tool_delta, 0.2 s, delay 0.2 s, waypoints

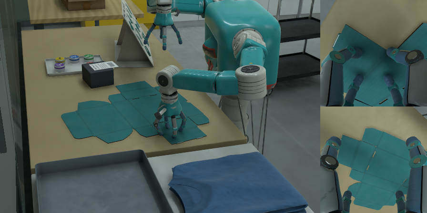R 26 599 1789, 0 100 0, 8 0 -100, 126, tips 0 -73 123, 72 0 123, 0 72 123, -72 0 123. L 58 814 1423, 7 100 2, -95 7 -29, 59, tips 0 37 124, 34 0 123, 0 -35 123, -36 0 123. Base. Camera 1629, 1 45 89, 100 -2 0

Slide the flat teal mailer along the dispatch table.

R499501500 L490445512502501504485t500495500i504500501m500500500r496500501 B500500500
